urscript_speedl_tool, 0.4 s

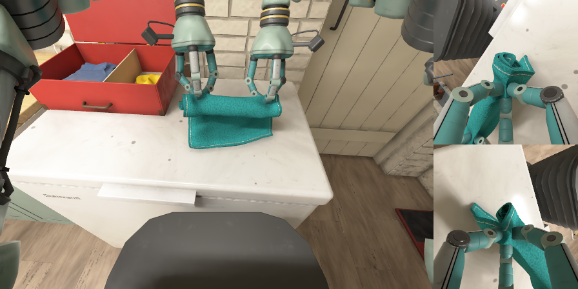R 121 265 387, -1 89 -45, -83 -26 -50, 8, tips 0 -11 143, 11 9 144, -9 6 142. L -42 244 374, 7 89 -44, -89 25 38, 5, tips 0 10 143, 9 -6 144, -10 -6 144. Base. Head 0 48. Camera 401, 0 75 66, 100 0 0

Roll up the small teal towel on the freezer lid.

speedl(in_tool([-0.033, -0.028, -0.010, 0.01, 0.00, 0.00]), a=5) # right
rq_move(239) # right
set_thumb([0.000, 0.000, 0.000]) # right
set_index([0.000, 0.000, 0.000]) # right
set_middle([0.000, 0.000, 0.000]) # right
speedl(in_tool([-0.042, 0.017, -0.004, -0.02, -0.02, 0.00]), a=5) # left
rq_move(231) # left
set_thumb([0.000, 0.000, 0.000]) # left
set_index([0.000, 0.000, 0.000]) # left
set_middle([0.000, 0.000, 0.000]) # left
set_base([0.000, 0.000, 0.000])
set_head([0.00, 0.00])
